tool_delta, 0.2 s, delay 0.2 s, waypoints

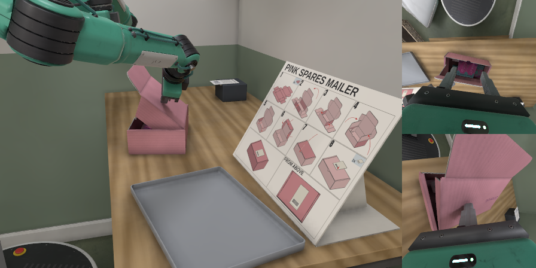R -108 287 1031, -29 72 63, -1 -66 75, 0. L -271 163 1083, 10 100 0, -4 0 100, 60. Base. Camera 436, 0 36 93, 100 0 0

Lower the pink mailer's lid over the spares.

R500500501500500500500 L474501510 B500500500
